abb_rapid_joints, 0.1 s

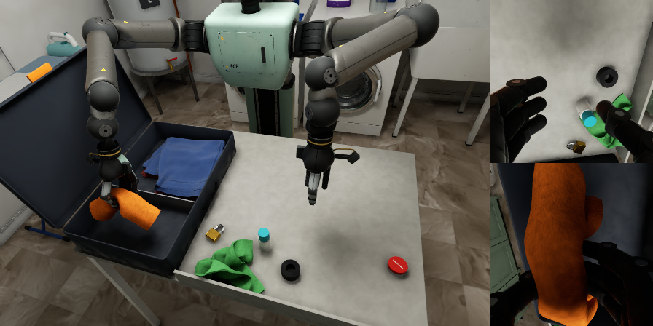R joints 117 29 -125 79 -63 14 -38, 694 -240 174, 27 -1 -96, -96 1 -27, 27, tips 0 -28 144, 23 17 147, 0 17 146, -23 17 146. L joints 127 50 -121 105 -75 12 -38, 565 312 208, 19 1 -98, 98 0 19, 52, tips 0 36 145, 23 -34 146, 0 -34 146, -23 -34 146. Torso joints 686. Base. Camera 1105 363 853, -65 -29 -70, -31 94 -10
T_ROB_R: MoveAbsJ [116.6,28.8,-124.8,79.4,-62.6,14.0,-38.2], vmax, fine, tool0;
T_ROB_R: g_MoveTo 26.6;
T_ROB_R: Set_thumb [0.0,-27.7,144.4];
T_ROB_R: Set_index [23.0,17.1,147.0];
T_ROB_R: Set_middle [0.0,16.5,146.0];
T_ROB_R: Set_ring [-23.0,17.5,146.2];
T_ROB_L: MoveAbsJ [126.8,50.0,-121.3,104.9,-75.3,12.3,-37.9], vmax, fine, tool0;
T_ROB_L: g_MoveTo 52.2;
T_ROB_L: Set_thumb [0.0,35.7,144.6];
T_ROB_L: Set_index [23.0,-33.9,146.3];
T_ROB_L: Set_middle [0.0,-34.2,146.5];
T_ROB_L: Set_ring [-23.0,-33.8,146.4];
Set_torso [685.9];
Set_base [0.0,0.0,0.0];

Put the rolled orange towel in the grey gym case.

T_ROB_R: MoveAbsJ [116.6,28.8,-124.7,79.4,-62.6,14.0,-38.2], vmax, fine, tool0;
T_ROB_R: g_MoveTo 25.5;
T_ROB_R: Set_thumb [0.0,-27.3,144.4];
T_ROB_R: Set_index [23.0,16.2,146.4];
T_ROB_R: Set_middle [0.0,15.3,145.2];
T_ROB_R: Set_ring [-23.0,17.3,146.1];
T_ROB_L: Set_thumb [0.0,36.1,144.5];
T_ROB_L: Set_index [23.0,-33.8,146.3];
T_ROB_L: Set_middle [0.0,-34.4,146.5];
T_ROB_L: Set_ring [-23.0,-34.4,146.4];
